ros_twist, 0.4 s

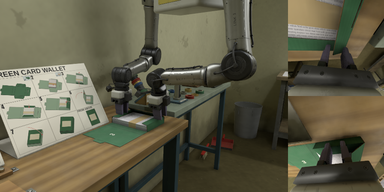R 263 -140 43, 1 0 -100, -91 -40 -1, 26. L 147 12 47, -18 -8 -98, -90 -39 19, 32. Base. Camera 737 812 363, -52 -82 -23, -85 53 1

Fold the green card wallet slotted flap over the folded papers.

right_twist: {linear: {x: 0.000, y: 0.000, z: 0.000}, angular: {x: 0.00, y: 0.00, z: 0.00}}
right_gripper: {position: 0.026}
left_twist: {linear: {x: -0.005, y: 0.000, z: -0.005}, angular: {x: 0.12, y: -0.24, z: -0.02}}
left_gripper: {position: 0.033}
cmd_vel: {linear: {x: 0.000, y: 0.000}, angular: {z: 0.000}}
